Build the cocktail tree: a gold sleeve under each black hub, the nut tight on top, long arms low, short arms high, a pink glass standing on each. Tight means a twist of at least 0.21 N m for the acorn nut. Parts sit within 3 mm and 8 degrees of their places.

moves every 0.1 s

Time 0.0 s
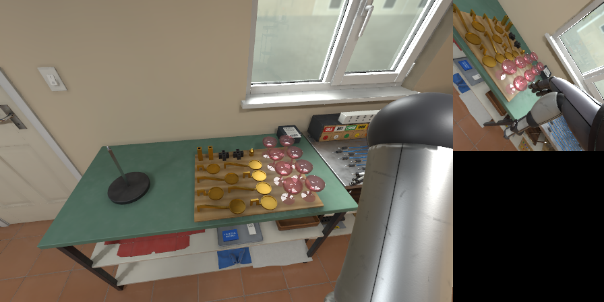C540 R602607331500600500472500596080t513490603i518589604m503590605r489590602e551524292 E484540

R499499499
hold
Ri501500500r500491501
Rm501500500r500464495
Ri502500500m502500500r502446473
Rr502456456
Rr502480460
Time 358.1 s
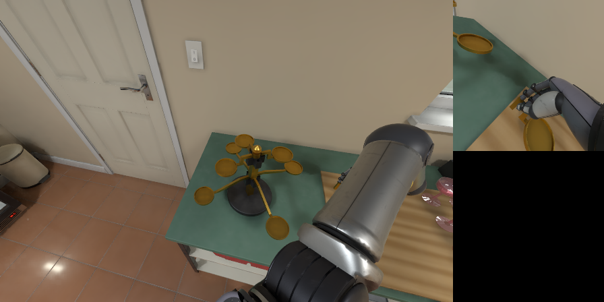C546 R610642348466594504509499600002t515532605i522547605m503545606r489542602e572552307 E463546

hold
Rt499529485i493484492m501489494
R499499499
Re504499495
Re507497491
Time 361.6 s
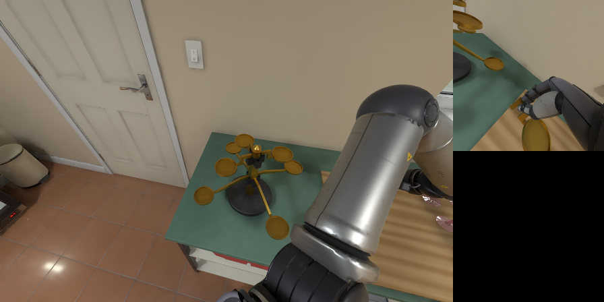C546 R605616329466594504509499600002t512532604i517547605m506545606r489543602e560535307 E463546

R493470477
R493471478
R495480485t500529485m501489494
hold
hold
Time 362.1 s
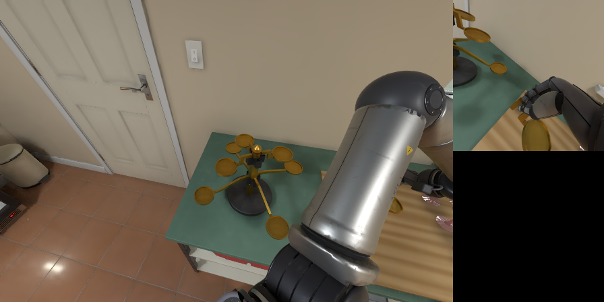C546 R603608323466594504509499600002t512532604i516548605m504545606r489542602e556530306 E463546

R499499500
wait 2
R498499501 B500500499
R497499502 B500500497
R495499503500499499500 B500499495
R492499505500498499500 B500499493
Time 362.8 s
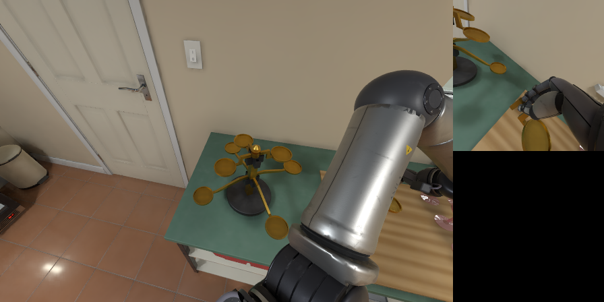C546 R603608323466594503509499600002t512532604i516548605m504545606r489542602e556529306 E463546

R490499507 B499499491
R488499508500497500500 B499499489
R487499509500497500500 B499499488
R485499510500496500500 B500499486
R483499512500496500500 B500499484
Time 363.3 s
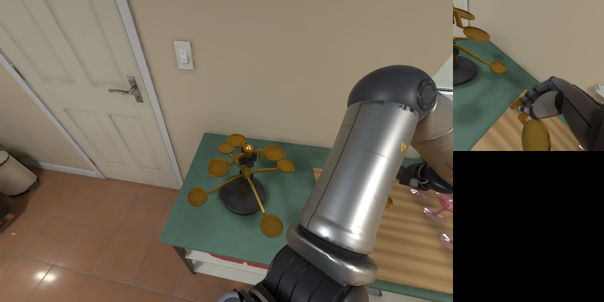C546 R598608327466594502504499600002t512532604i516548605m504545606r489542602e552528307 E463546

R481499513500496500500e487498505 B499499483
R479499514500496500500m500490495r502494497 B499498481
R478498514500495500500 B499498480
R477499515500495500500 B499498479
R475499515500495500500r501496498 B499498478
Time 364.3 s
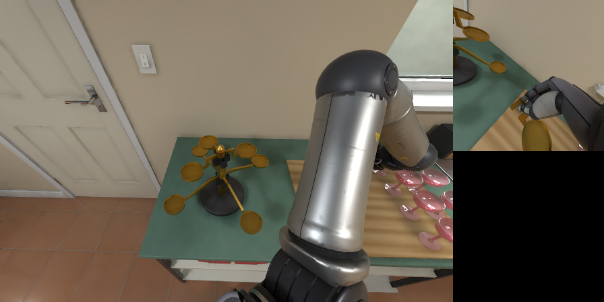C546 R578608340466594496488500599002t512532604i516548605m502545606r490542602e539524308 E463546

R471499513500494500500e482498503 B499498476
R471499513500494500500 B499498475
R471499512500494500500 B499498476
R472498511500494500500 B499498477
R472499510500495500500 B499498478
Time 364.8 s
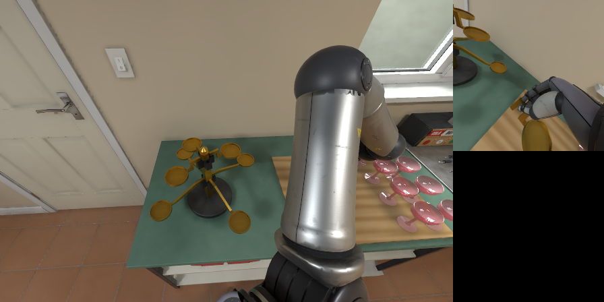C546 R565608346467594493479500598002t512532604i516548605m502545606r490542602e531523309 E463546

R473499510500495500500t501529486r500496498 B499498479
R474499509501495500500 B499498480
R476499508501495500500e485500500 B499498481
R478499507500496500500 B499499482
R479499506500496500500 B499499483
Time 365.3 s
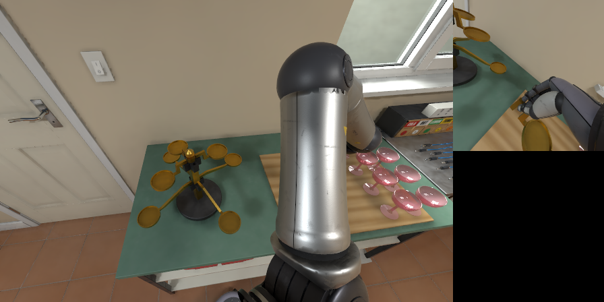C546 R554608350467594491472500596002t512532605i516548605m502545606r490542602e525522308 E463546

R480498505500496500500 B500499485
R482499504 B500498487
R485499504500497500500 B500499489
R487499503 B499499490
R490499501500498499500 B499499492
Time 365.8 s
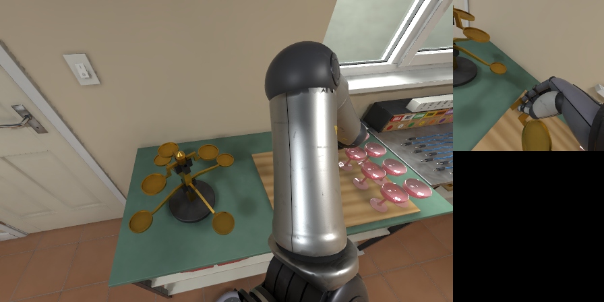C546 R547608352467594489467500595002t512532605i516548605m502545606r490542602e521522307 E463546

R492499500 B500499495
R495499500500499500500 B500500497
hold
B500500499
R498499499 B501500497
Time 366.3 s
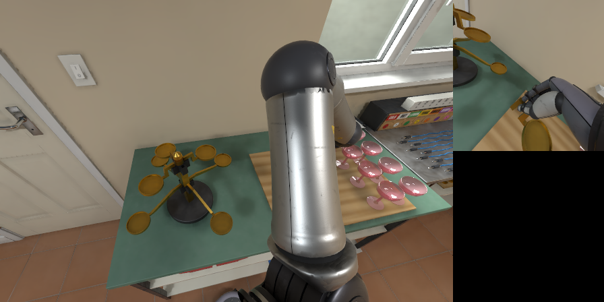C546 R545608352468594489466500594002t512532605i516548605m502545606r490542602e520521307 E463546

R495499500500499500500 B501500495
R492499501 B501499493
R490499500500498499500 B501499492
R488499500500497499500 B501499490
R486499500500497500500 B501498488
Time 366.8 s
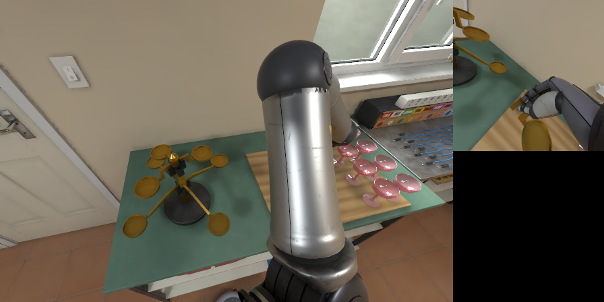C546 R542608353468594488464500593002t512532605i516548605m502545606r490542602e518521307 E463546

R483499500500496500500 B501498486
R482499501500496500500 B502498484
R480499501500496500500e488501498 B502498483
R478499501501496500500e487501498 B502498482
R477499500500496500500 B502498480
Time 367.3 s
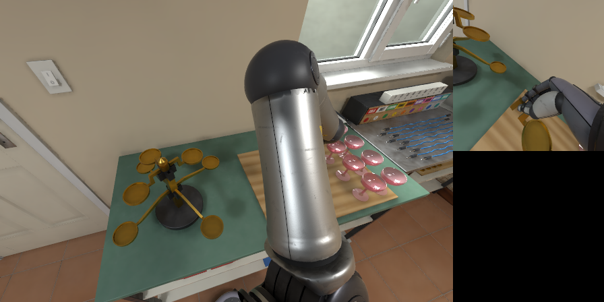C546 R534608353469594486459500591002t512532605i516548605m502545606r490542602e513521305 E463546

R476499499500495500500 B503497479
R475499499500495500500 B503497478
R473499500500494500500 B503497478
R472499499500494500500 B502497477
R472498497500494500500 B502497476
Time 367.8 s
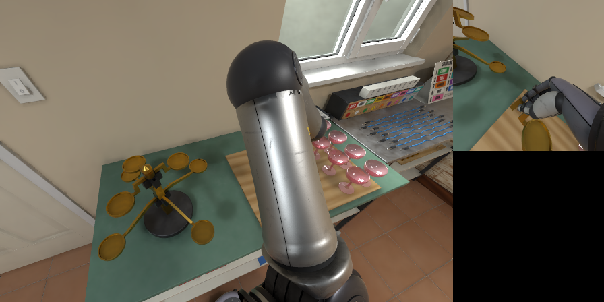C546 R523608353470594483451500587002t512532605i516548605m502545606r490542602e508520303 E463546

R472499497501494500500e484500494 B503497476
R472499497501494500500e484501493 B503497476
R471499497500494500500e484501493 B503497475
R471499496500494500500 B503497475
R472499495500495500500 B503497476
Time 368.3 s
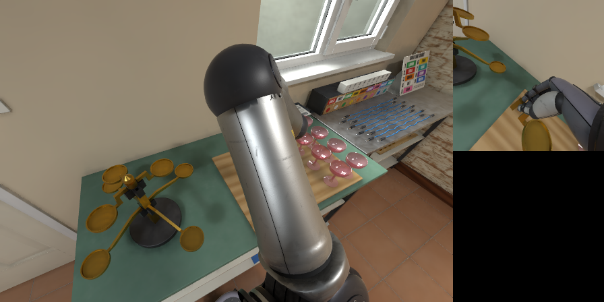C546 R511608352472594481443500582002t512532605i516548605m502545606r490542602e501520300 E463546

R473499495500495500500 B502497477
R474499494500495500500 B502497478
R475498494500494500500 B503497478
R475499494500495500500 B503498479
R477499495500495500500e488502493 B502498480
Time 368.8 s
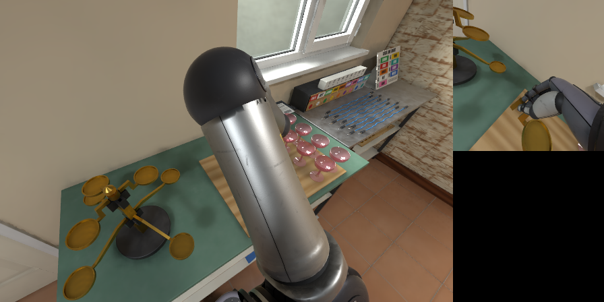C546 R499608350474594479437500577002t512532605i516548605m502545606r490542602e496520296 E463546

R478499494500496500500 B502498482
R480499493500496500500 B502498483
R482499494500496500500 B502498484
R484499495500496500500 B502498486
R486499495 B501498488
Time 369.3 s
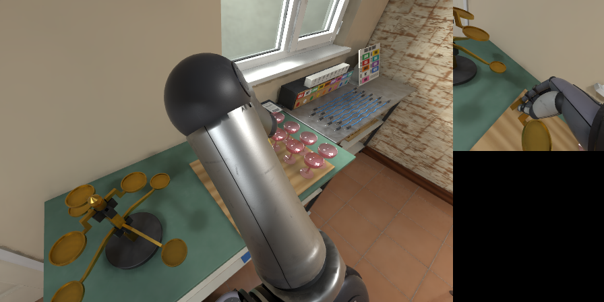C546 R491608348475594477432500573002t512532605i516548605m502545606r490542602e492521293 E463546

R487499496501497500500 B501499490
R489499496 B501499491
R491499496500498500500 B501499493
R494499497 B501499495
hold
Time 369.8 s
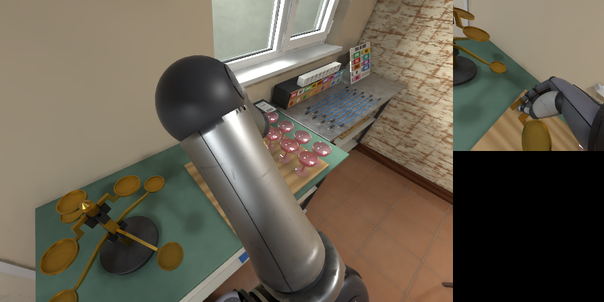C546 R487608347476594476430500571002t512532605i516548605m502545606r490542602e490521291 E463546

hold
Rt500529485r500497499
R499499498
hold
hold
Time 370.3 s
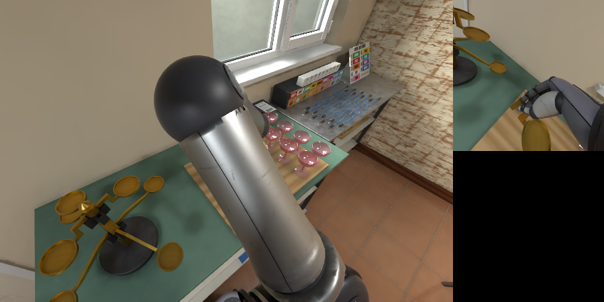C546 R486608346476594476430500571002t512532605i516548605m502545606r489542602e490520291 E463546

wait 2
R500502497
R499506493500499501500e505498503
R499512488499498501500e511497506
R499516484499497502500e517495509
R499520481499496502500e523494511
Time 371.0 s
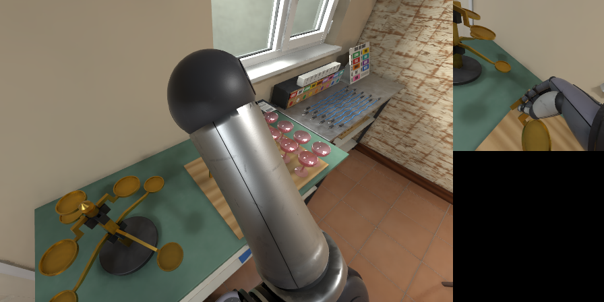C546 R486613342475593474428500569002t512532605i516548605m502545606r489542602e493520293 E463546

R498521478498496503500e529494513
R496520476498495503500e535494515
R496519474498494503500e540495516
R495517473498492503500e546496517
R495515474498491503500e551500518
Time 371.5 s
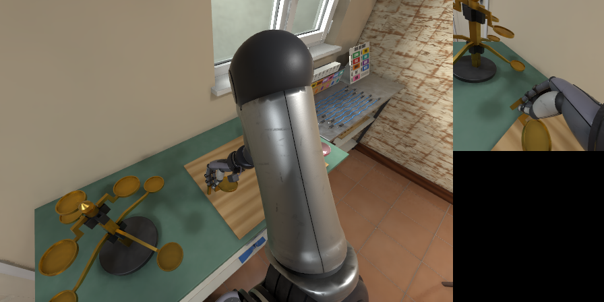C546 R485622332473591469422498562002t512532605i516548605m502545606r489542602e509517300 E463546

R494513474498491503500e556504517
R494511475497491503500e559509516
R494509476497490504500e561515515
R493507477497488504500e561522514
R492506478496487504500e557527513
